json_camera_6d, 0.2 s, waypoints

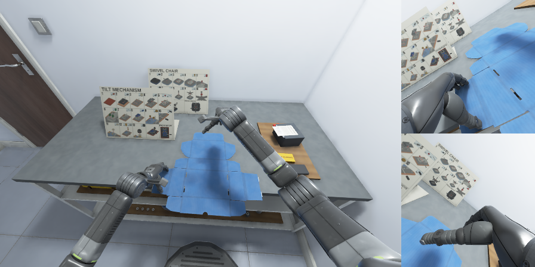R 87 -47 726, -1 48 87, -3 -87 48, 40, tips 90 -8 98, 21 54 126, 5 41 108, -10 39 107, -25 49 106. L -176 219 711, 17 65 74, -6 76 -65, 91, tips 15 5 125, 21 -98 125, 4 -104 126, -12 -99 122, -28 -99 105. Base. Head 4 45. Camera 1441, 0 -70 -72
{"right": {"position": [0.087, -0.047, 0.726], "rotation": [-1.000, 0.020, -0.022, -0.028, -0.875, 0.484], "gripper": 0.040, "thumb": [0.090, -0.008, 0.098], "index": [0.021, 0.054, 0.126], "middle": [0.005, 0.041, 0.108], "ring": [-0.010, 0.039, 0.107], "little": [-0.025, 0.049, 0.106]}, "left": {"position": [-0.176, 0.219, 0.711], "rotation": [0.983, -0.067, -0.173, -0.063, 0.755, -0.652], "gripper": 0.091, "thumb": [0.015, 0.005, 0.125], "index": [0.021, -0.098, 0.125], "middle": [0.004, -0.104, 0.126], "ring": [-0.012, -0.099, 0.122], "little": [-0.028, -0.099, 0.105]}, "base": [0.000, 0.000, 0.000], "head": [0.064, 0.787]}

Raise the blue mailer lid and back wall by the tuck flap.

{"right": {"position": [0.070, -0.079, 0.748], "rotation": [-1.000, 0.011, -0.015, -0.017, -0.872, 0.489], "gripper": 0.029, "thumb": [0.105, 0.000, 0.083], "index": [0.021, 0.049, 0.123], "middle": [0.005, 0.037, 0.105], "ring": [-0.010, 0.038, 0.107], "little": [-0.023, 0.046, 0.102]}, "left": {"position": [-0.176, 0.223, 0.709], "rotation": [0.980, -0.046, -0.193, -0.061, 0.855, -0.516], "gripper": 0.070, "thumb": [0.016, -0.012, 0.126], "index": [0.021, -0.090, 0.127], "middle": [0.004, -0.099, 0.126], "ring": [-0.012, -0.099, 0.122], "little": [-0.028, -0.099, 0.105]}, "base": [0.000, 0.000, 0.000], "head": [0.063, 0.787]}
